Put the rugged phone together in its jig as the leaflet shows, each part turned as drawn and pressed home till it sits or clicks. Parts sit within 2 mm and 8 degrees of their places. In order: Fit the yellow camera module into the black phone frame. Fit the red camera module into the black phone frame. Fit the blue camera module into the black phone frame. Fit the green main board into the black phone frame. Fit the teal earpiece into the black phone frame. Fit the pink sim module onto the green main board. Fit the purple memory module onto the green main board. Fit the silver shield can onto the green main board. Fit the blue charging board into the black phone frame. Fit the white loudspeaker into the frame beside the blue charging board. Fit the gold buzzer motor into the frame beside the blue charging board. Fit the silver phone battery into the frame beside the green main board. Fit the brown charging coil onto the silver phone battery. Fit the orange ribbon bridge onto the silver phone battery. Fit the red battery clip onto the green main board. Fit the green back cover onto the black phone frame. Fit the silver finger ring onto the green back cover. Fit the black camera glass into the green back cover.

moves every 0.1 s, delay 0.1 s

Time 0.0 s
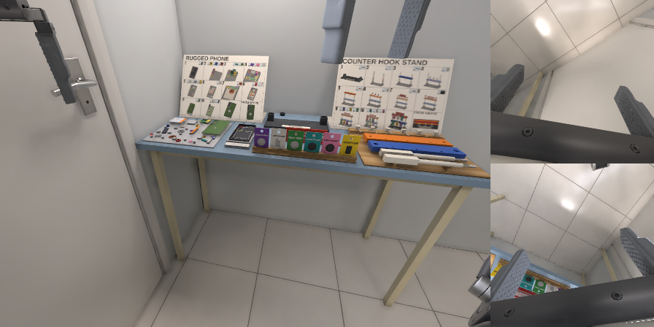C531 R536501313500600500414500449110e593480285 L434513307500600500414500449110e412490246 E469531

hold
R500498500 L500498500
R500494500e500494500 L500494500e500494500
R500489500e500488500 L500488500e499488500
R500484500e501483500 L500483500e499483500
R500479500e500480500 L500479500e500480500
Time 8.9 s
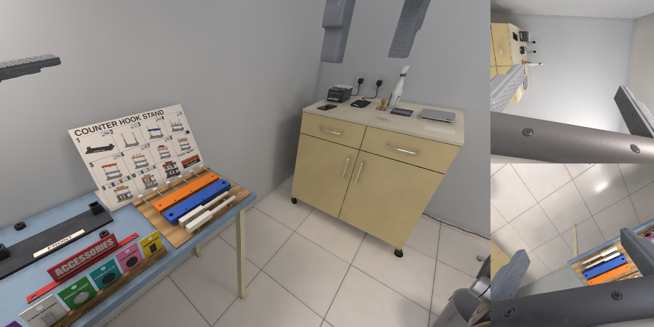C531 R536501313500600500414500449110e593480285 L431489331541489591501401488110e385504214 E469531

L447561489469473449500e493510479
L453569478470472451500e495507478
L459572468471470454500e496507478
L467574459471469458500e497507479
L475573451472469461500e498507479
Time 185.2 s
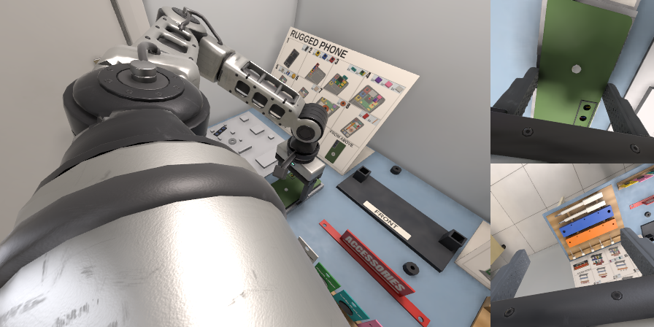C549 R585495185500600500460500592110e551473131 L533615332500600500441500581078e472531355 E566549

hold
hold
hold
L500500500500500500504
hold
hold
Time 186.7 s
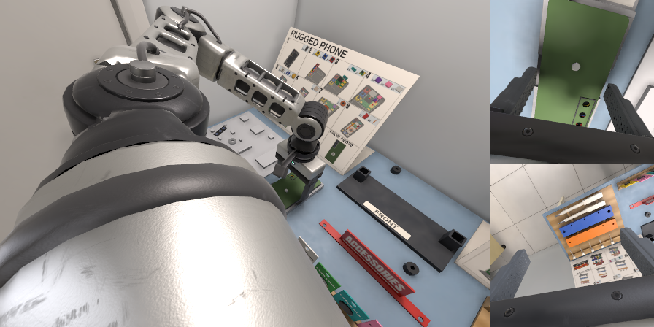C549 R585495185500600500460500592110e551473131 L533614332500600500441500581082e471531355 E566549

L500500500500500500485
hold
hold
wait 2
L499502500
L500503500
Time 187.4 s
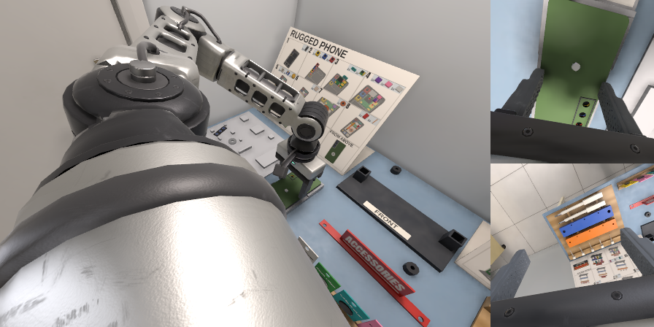C549 R585495185500600500460500592110e551473131 L533614332500600500441500581067e471531355 E566549

L500503500
L500502500
L500503500
L500504500
hold
L500501500
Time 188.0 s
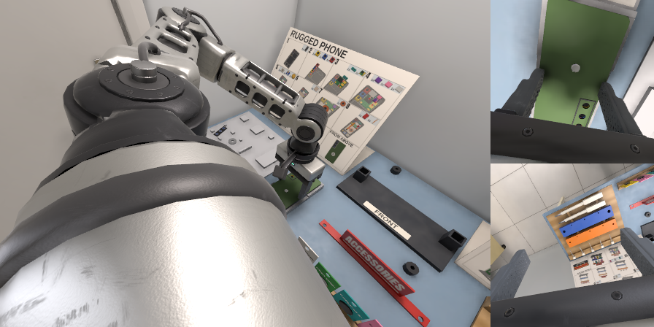C549 R585495185500600500460500592110e551473131 L533615332500600500441500581067e472531355 E566549

L500499500
L500496500
L500494500
L500495500
hold
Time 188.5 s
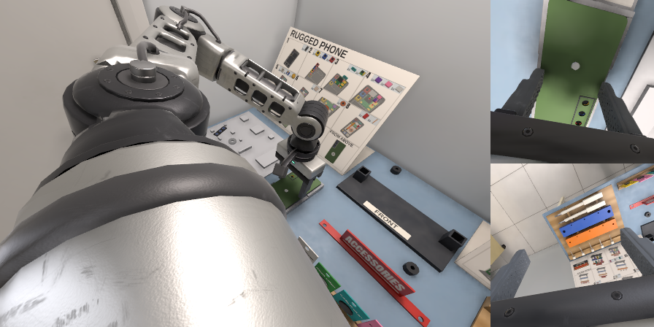C549 R585495185500600500460500592110e551473131 L533614332500600500441500581067e471531355 E566549

hold
hold
L494497507500500500470
L486493516
L477491526
L471492535
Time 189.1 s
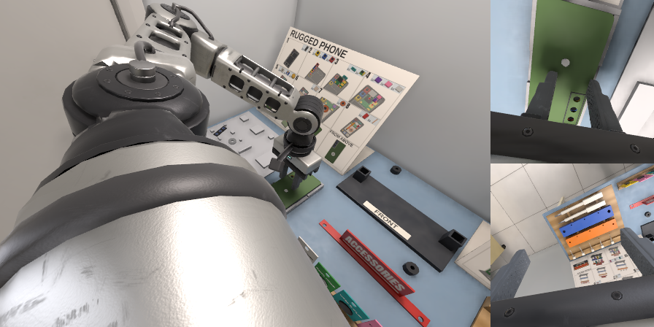C549 R585495185500600500460500592110e551473131 L530612335500600500441500581037e466529354 E566549

L468494539
L466497540
L466500540
L467502540
L467504540e482497491
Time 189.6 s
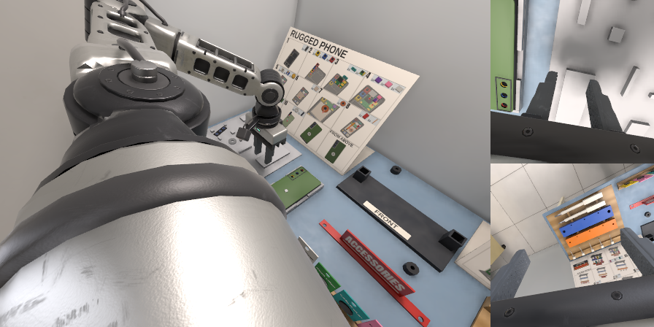C549 R585495185500600500460500592110e551473131 L513609356500600499441501581037e448524348 E566549

L467507539e486499492
L468511539501500500500e493500496
L469514537
L477514528
L485512518
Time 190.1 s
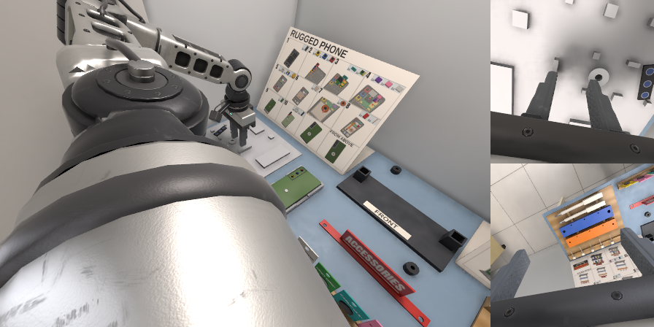C549 R585494185500600500460500592110e551473131 L495614378500600500441500581037e442522345 E566549

L492507509
hold
hold
hold
hold
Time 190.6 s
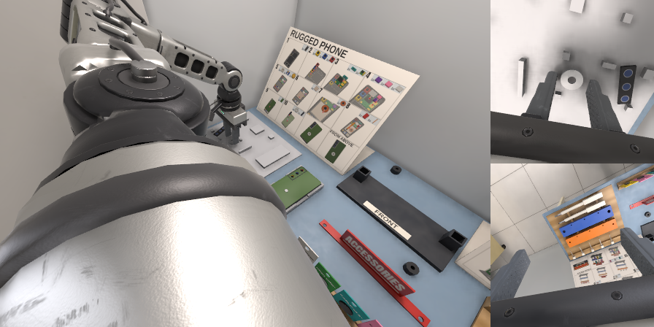C549 R585495185500600500460500592110e551473131 L490617383500600500441500581037e443523345 E566549

L501502500
L501505500
L500506500
L500505500
L500504500
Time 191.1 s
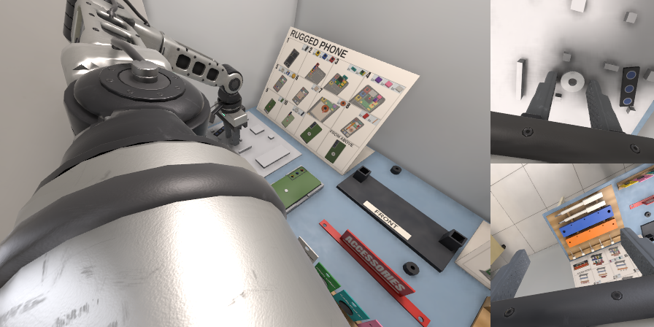C549 R585495185500600500460500592110e551473131 L491619383500600500441500581037e444523346 E566549

hold
L500501500
hold
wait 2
L500500500500500500488
hold
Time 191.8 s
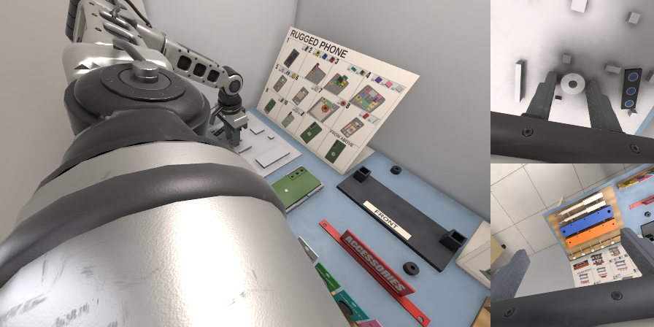C549 R585495185500600500460500592110e551473131 L491620382500600500441500581037e445523346 E566549

hold
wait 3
L500493500
L501486499
L505486493
L511488485
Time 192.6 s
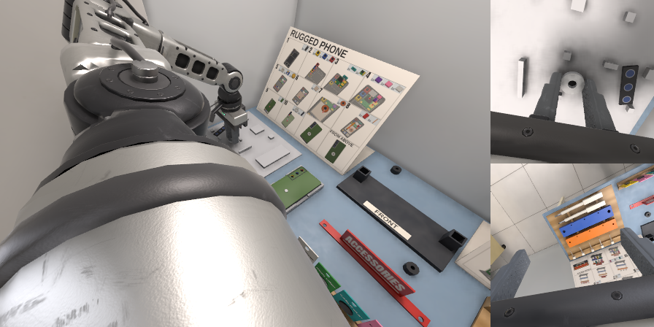C549 R585495185500600500460500592110e551473131 L491617382500600500441500581027e443523345 E566549

L519488473
L526487464
L529489459
L530493458
L530496458
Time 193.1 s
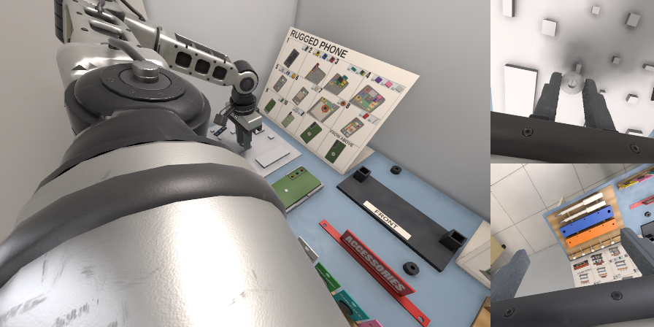C549 R585495185500600500460500592110e551473131 L502610367500600501441500581027e442521345 E566549

L530498458
L530500458
L531503458
L530506459
L528508460499500500500
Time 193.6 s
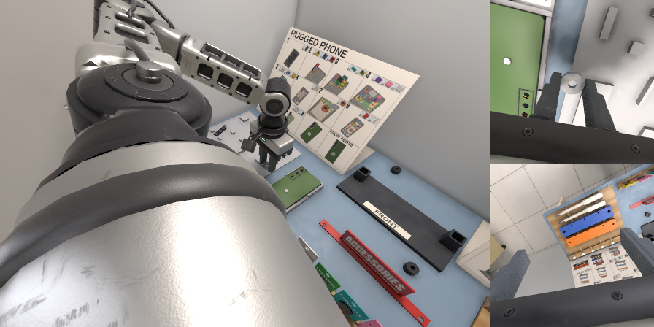C549 R585494185500600500460500592110e551473131 L519610343500600501441499581027e454525350 E566549

L522508469e533510509
L515507479
L508504490
hold
L500500500
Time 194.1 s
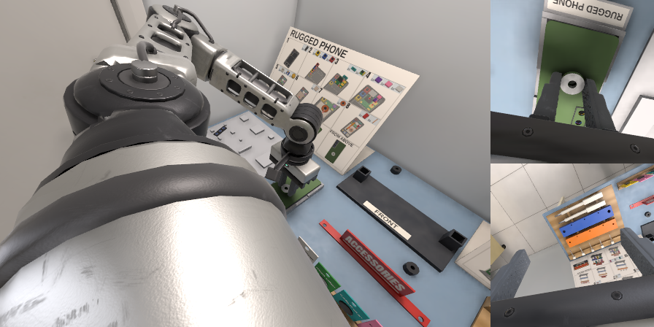C549 R585495185500600500460500592110e551473131 L529613329500600500442500581027e468530355 E566549

hold
hold
L500501500
L500503500
L500503500
L500503500
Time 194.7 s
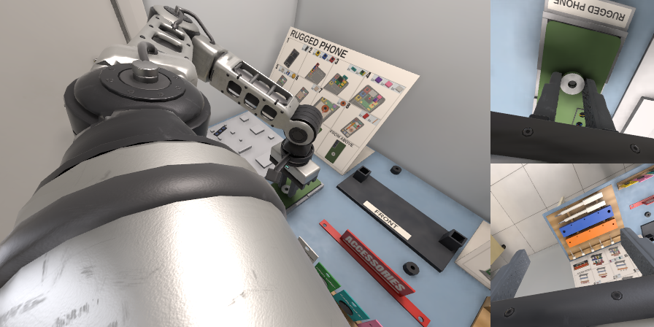C549 R585495185500600500460500592110e551473131 L529614329500600500441500581027e468530355 E566549

L500503500
L500503500
hold
hold
hold
L500501500500500500505
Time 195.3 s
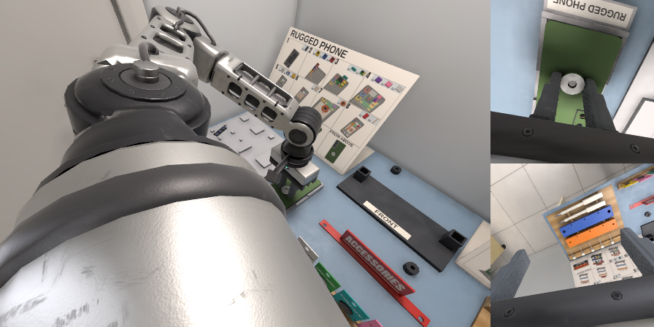C549 R585495185500600500460500592110e551473131 L529615329500600500442500581027e469531355 E566549

L500500500
hold
L500498500
L500496500
L500493500
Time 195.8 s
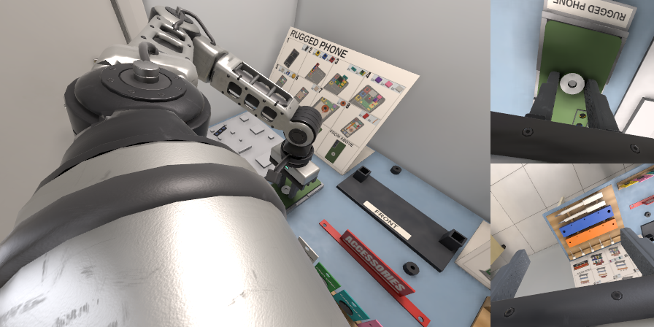C549 R585494185500600500460500592110e551473131 L529615329500600500442500581032e469531355 E566549

hold
hold
hold
L495497507500499500494
L488494516500498500500
